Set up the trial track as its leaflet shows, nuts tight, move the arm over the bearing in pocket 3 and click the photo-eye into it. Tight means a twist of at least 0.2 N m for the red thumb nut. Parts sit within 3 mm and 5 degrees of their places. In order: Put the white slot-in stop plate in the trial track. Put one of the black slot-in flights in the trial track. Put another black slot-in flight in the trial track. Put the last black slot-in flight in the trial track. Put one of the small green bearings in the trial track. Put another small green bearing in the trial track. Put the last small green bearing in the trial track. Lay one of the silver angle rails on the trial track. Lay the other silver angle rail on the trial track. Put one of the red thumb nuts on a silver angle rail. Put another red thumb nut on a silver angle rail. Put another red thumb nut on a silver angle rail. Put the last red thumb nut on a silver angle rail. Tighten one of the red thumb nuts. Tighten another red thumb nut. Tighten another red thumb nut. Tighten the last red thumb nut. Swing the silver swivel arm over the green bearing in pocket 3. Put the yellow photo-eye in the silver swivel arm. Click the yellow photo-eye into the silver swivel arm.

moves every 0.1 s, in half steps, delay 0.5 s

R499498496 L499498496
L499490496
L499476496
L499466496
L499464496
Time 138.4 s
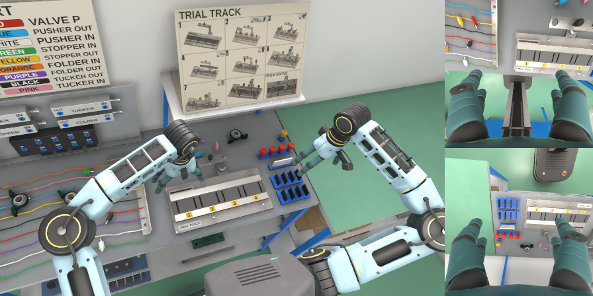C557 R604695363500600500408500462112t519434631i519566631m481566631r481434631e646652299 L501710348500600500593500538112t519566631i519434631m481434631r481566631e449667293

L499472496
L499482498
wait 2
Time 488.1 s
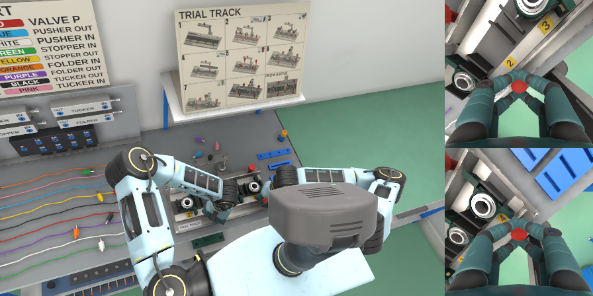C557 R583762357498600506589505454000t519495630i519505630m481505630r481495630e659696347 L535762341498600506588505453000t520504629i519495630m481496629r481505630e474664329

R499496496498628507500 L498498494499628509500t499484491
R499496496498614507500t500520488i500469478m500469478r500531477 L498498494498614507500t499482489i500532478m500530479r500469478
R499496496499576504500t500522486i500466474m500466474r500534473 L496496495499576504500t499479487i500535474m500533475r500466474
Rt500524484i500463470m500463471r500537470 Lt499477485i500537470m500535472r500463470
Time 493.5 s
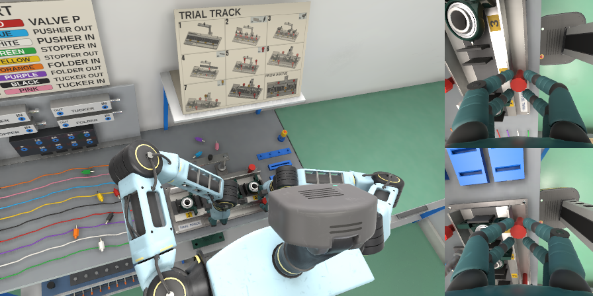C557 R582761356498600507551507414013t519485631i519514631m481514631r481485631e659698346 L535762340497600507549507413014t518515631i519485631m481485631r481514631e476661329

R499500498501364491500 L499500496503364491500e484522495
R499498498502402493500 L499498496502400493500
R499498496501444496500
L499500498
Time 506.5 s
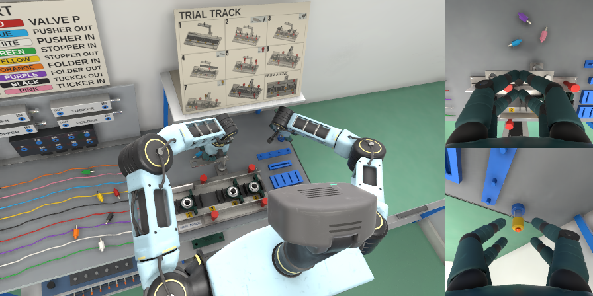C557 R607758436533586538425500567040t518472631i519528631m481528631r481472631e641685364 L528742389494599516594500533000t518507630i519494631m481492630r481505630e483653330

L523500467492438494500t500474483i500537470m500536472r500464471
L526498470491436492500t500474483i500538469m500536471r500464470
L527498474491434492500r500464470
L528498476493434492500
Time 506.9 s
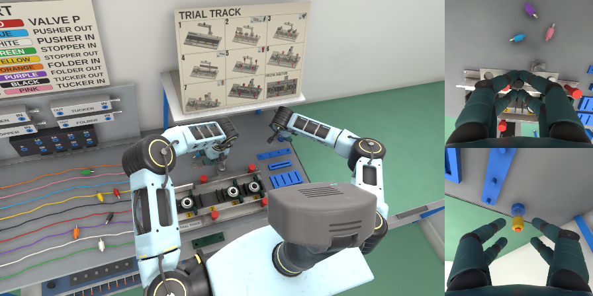C557 R607758436533586538425500567040t518472631i519528631m481528631r481472631e641685364 L530745386493599513588500547000t519507630i519494630m481492630r481505630e485654331

L529500480495434491500m500536472
L532498481494436489500t500475484i500538469
L533498485495436491500t500474484m500537471r500464470
L534500487497436491500
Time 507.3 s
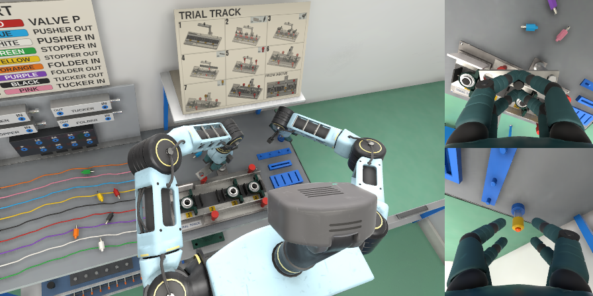C557 R607758436533586538425500567040t518472631i519528631m481528631r481472631e641685364 L534745382494600505563500578000t519505629i519495630m481494629r481503630e488654331

L535500491498434494500
L535500492499434496500
L534498495499438498500
L533498497499442498500e523512505
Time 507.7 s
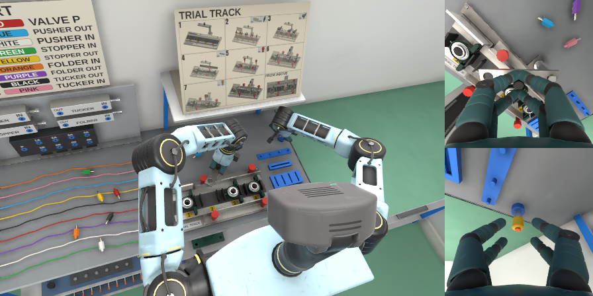C557 R607758436533586538425500567040t518472631i519528631m481528631r481472631e641685364 L539745379498600501532500595000t519504629i519495630m481494630r481503630e490654332

L527500499501450497500e516514505
L522500501502460499500e514514504
L518498503502468499500e512514504
L515498501500472500500e506520504
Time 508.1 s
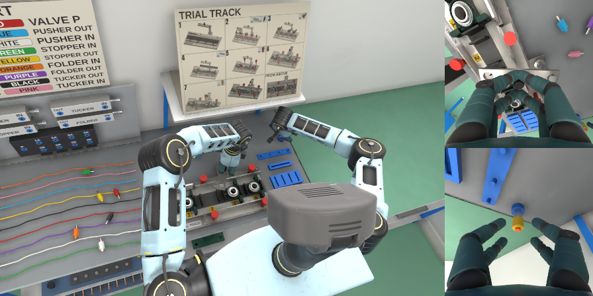C557 R607758436533586538425500567040t518472631i519528631m481528631r481472631e641685364 L543745379499600500501500600000t519504629i519495630m481494630r481503630e494654332

L513498500500478500500i500539468e504520505
L508500499
hold
hold
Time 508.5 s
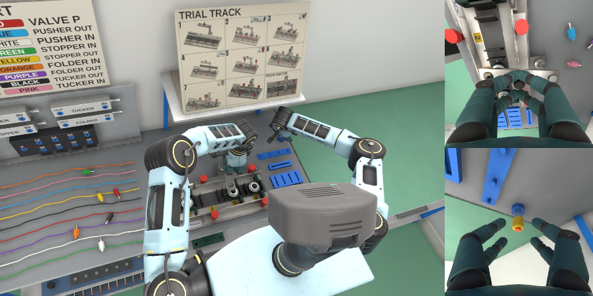C557 R607758436533586538425500567040t518472631i519528631m481528631r481472631e641685364 L548745379500600500474500597000t519504629i519495630m481494630r481503630e497655333

hold
L497498497
L495498497
L492498496500504500500
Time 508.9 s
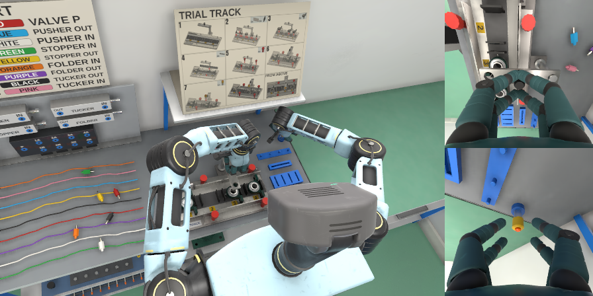C557 R607758436533586538425500567040t518472631i519528631m481528631r481472631e641685364 L549745379500600500466500594000t519504630i519495630m481494630r481503630e497657333

L492498494
L492498494500506500500t500476485i500537472m500534475r500466474
L490500495t500476484i500538470m500535473r500465472
L490500495500504500500t500474483i500539468m500537471r500463470
hold
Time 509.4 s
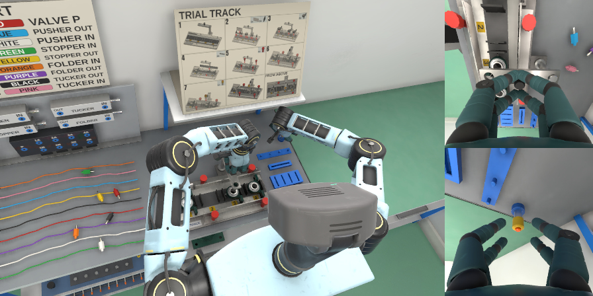C557 R607758436533586538425500567040t518472631i519528631m481528631r481472631e641685364 L549745379500600500467500594000t519504630i519495631m481494630r481503630e497657333

L494498496500502500500
hold
Lt500477485i500536471m500534474r500466473
Lt500483490i500529480m500526483r500474481
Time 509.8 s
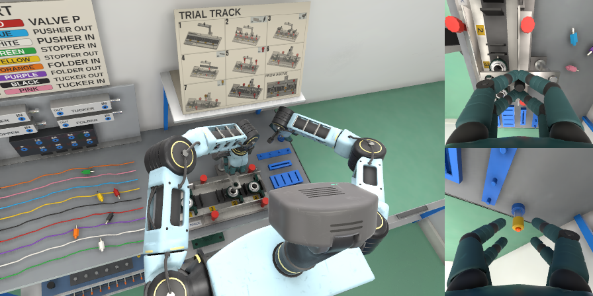C557 R607758436533586538426500567040t518472631i519528631m481528631r481472631e641685364 L548745379500600500469500595000t519504629i519495631m481494630r481503630e495657333

Lt500489494i500521488m500518490r500482489
Lt500496498i500511494m500508496r500492495
Lt500501500i500503498m500500499r500499499
L495500497502502499500r500499499
Li500503498m500501499r500499499
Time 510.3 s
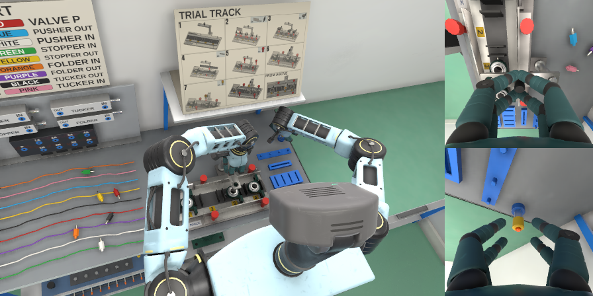C557 R607758436533586538426500567040t518472631i519528631m481528631r481472631e641685364 L547745379500600500470500595000t519505630i519495631m481494630r481504630e495657333

Lt500499499
L495498497500502500500
hold
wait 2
L499498498500498500500
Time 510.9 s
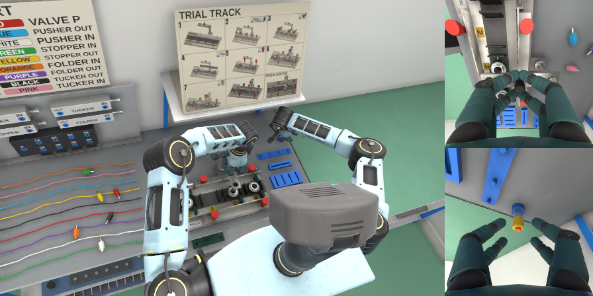C557 R607758436533586538425500567040t518472631i519528631m481528631r481472631e641685364 L547745379500600500471500596000t519507630i519494631m481491630r481505630e495657333

L503498497500494500500
L506496498m500503499r500498499
L506490498500492500500
L504476499
L502462499t500502501i500498501m500499501r500502501
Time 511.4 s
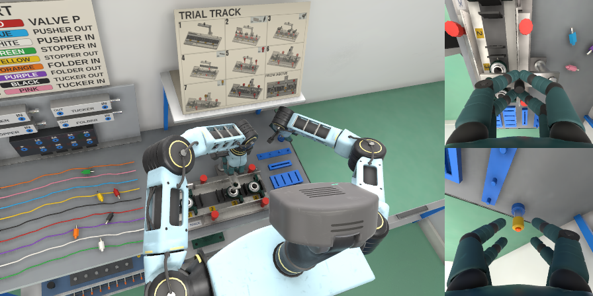C557 R607758436533586538425500567040t518472631i519528631m481528631r481472631e641685364 L547745379500600500472500596000t519507630i519494630m481491630r481505630e495657333

L501466497
Lt500501501m500500501
L499490496t500499500i500500501m500502500r500500501
Lt500498500i500501500
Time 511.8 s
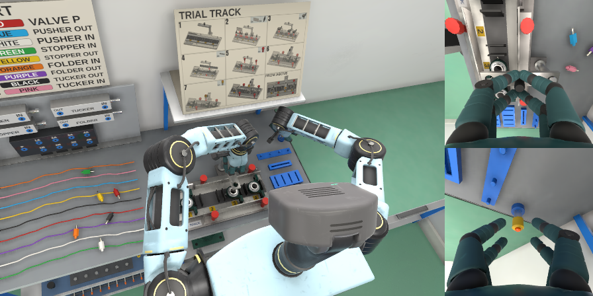C557 R607758436533586538425500567040t518472631i519528631m481528631r481472631e641685364 L548744379500600500468500595000t519507630i519494630m481492630r481505630e495656333

Lt500497500m500503500r500499500
Lt500492496i500515492m500513493r500486492
Lt500495496i500512493m500511494r500488493
R497500497 Lt500504499i500500498m500500498r500500498
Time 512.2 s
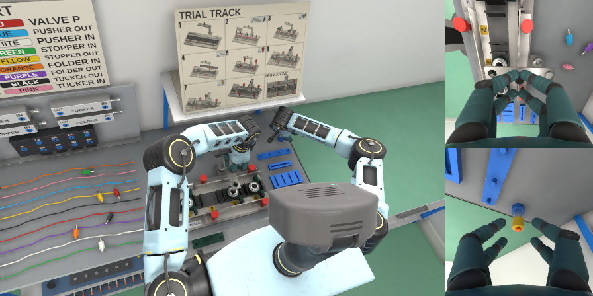C557 R607758436533586538425500567040t518472631i519528631m481528631r481472631e641685364 L548739379500600500468500595000t519509631i519493631m481491631r481507631e495654332

L486492490t500513501i500487501m500488501r500513501
L463482477t500515501i500482501m500484501r500517501
L434478459t500511501
L408484444i500492501m500493501
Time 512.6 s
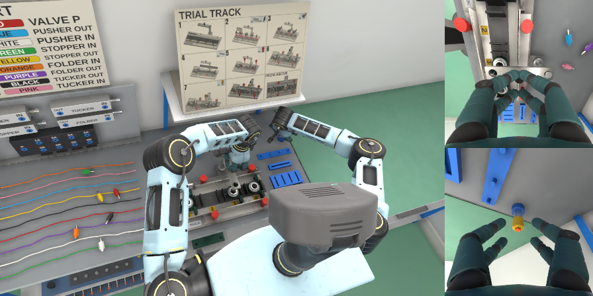C557 R607758436533586538425500567040t518472631i519528631m481528631r481472631e641685364 L548739379500600500468500595000t519506630i519495630m481494630r481505630e495654332

L392492435r500503500
L386498430
L384500429t500499500
L383502427i500501500m500501500r500499500
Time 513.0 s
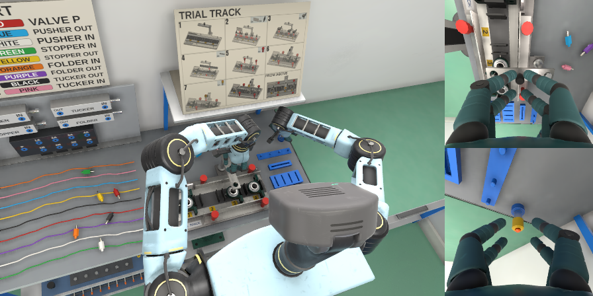C557 R607758436533587538425500567040t518472631i519528631m481528631r481472631e640685364 L545738378500600500467500595021t519520631i519483631m481482631r481517631e490651331

L383502427
L383502427e395504425
L383504427e383532415
L383504427e379554403
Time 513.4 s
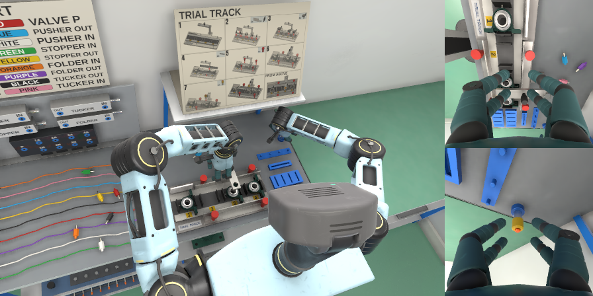C557 R607758436533586538425500567040t518472631i519528631m481528631r481472631e640685364 L529736368500600501467499595028t519522631i519478632m481478631r481522631e474645324

L384504429e389564394
L386504430e400572384
L399510437e422570391
L420520451
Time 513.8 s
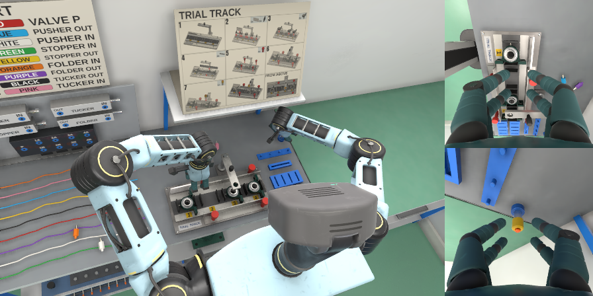C557 R607758436533586538425500567040t518472631i519528631m481528631r481472631e640685364 L510737357500600501467500595027t519521631i519478631m481479631r481521631e457644311

L446524465
hold
L489510491
hold
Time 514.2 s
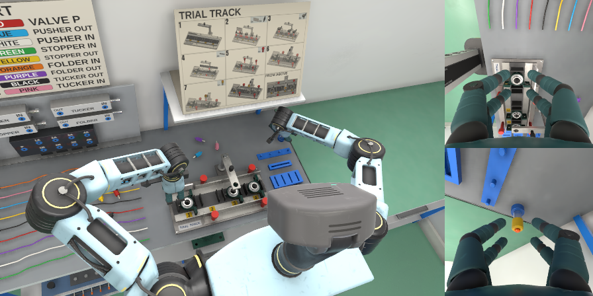C557 R607758436533586538425500567040t518472631i519528631m481528631r481472631e640685364 L492737346501600500468500595026t519521631i519478631m481479631r481521631e440655293

hold
R501498497
hold
hold
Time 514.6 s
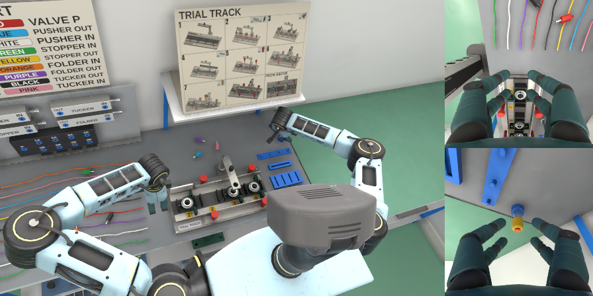C557 R607758436533586538425500567040t518472631i519528631m481528631r481472631e640685364 L484740341500600500468500595026t519521631i519478631m481479631r481521631e436659286

hold
R504498499
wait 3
R501506496498500501500
R503514495
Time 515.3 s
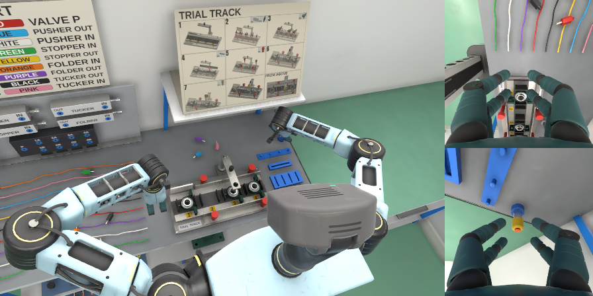C557 R607758436533586538425500567040t518472631i519528631m481528631r481472631e640685364 L483741340500600500468500595026t519521631i519478631m481479631r481521631e436659286

R503516495
R501516496
R499518496
R499524496
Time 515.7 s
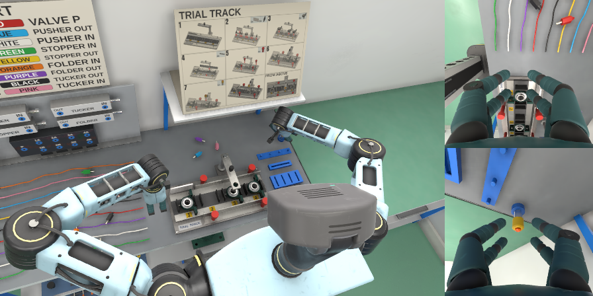C557 R607758436533587538425500567040t518472631i519528631m481528631r481472631e641685364 L483741340500600500468500595026t519521631i519478631m481479631r481521631e436659286

R501528497
R501528497
R501520497
hold
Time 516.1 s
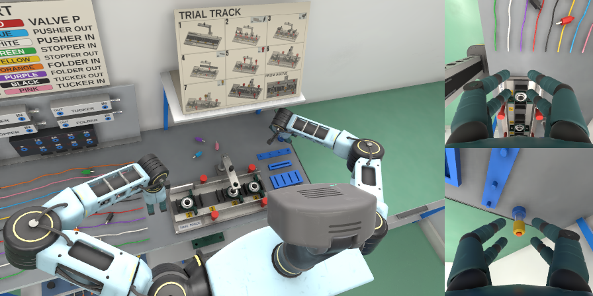C557 R607761435533587537426500567040t518472631i519528631m481528631r481472631e640686364 L483741340500600500468500595026t519521631i519478631m481479631r481521631e436659286

hold
R501500497
hold
hold
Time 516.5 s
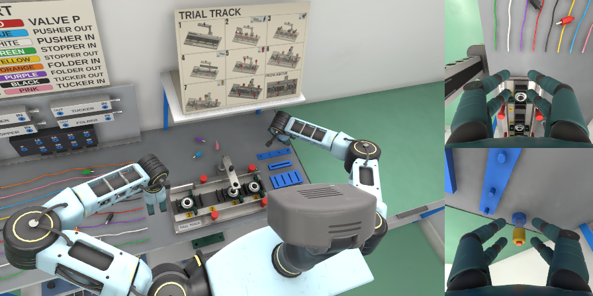C557 R607766435533587537426500567040t518472631i519528631m481528631r481472631e639688364 L483741340500600500468500595026t519521631i519478631m481479631r481521631e436659286

Rt500512500i500488500m500488500r500512500
hold
Rt500503499i500495499m500496499r500505499
Rt500512495i500481493m500482493r500519493
Rt500506499i500492498m500493498r500508498
Rt500513496i500482493m500480493r500519493
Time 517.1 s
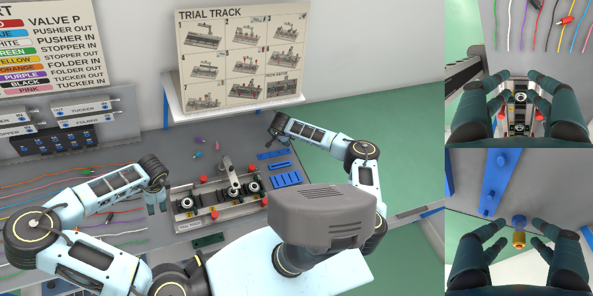C557 R607766435533587537425500567035t518475631i519526631m481526631r481474631e639688364 L483741340500600500468500595026t519521631i519478631m481479631r481521631e436659286

Rt500516493i500477487m500469484r500531484
Rt500512494i500482490m500471486r500529486
Rt500491504i500512505m500499501r500501501
Ri500513505r500501501
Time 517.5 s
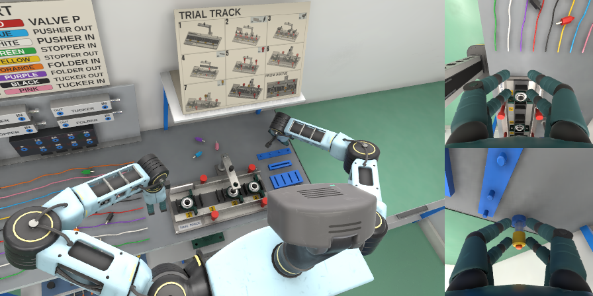C557 R607766435533587537425500567009t518486629i519512629m481518630r481483630e639688364 L483741340500600500468500595026t519521631i519478631m481479631r481521631e436659286

Rm500498501
Rm500496500r500504500
Rt500499500
Ri500501501m500495499r500505499
